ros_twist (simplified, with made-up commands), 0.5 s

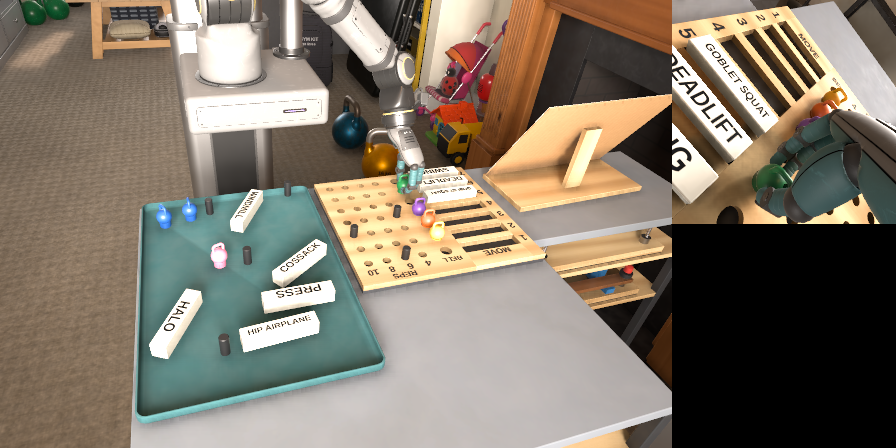R 344 300 41, -19 -1 -98, 98 11 -19, 20, tips 13 23 104, 18 55 105, 3 55 105. Base. Camera 1096 -95 548, -76 26 -60, 29 96 5

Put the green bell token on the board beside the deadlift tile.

twist: {linear: {x: 0.000, y: -0.001, z: -0.006}, angular: {x: 0.00, y: 0.00, z: 0.00}}
gripper: {position: 0.024}
thumb: {thumb_x: -0.001, thumb_y: -0.019, thumb_z: 0.004}
index: {index_x: 0.001, index_y: 0.011, index_z: 0.002}
middle: {middle_x: -0.001, middle_y: 0.008, middle_z: 0.001}
cmd_vel: {linear: {x: 0.000, y: 0.000}, angular: {z: 0.000}}
